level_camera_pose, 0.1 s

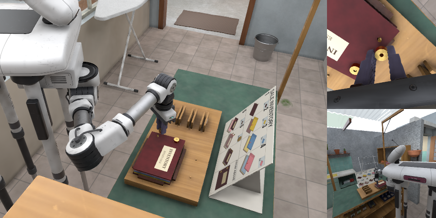R 37 813 829, -1 100 0, -55 -1 83, 21. Camera 916, 4 65 76, 100 -6 0
R509703457499600500445499583021

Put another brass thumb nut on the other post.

R509703457500600500444500583016
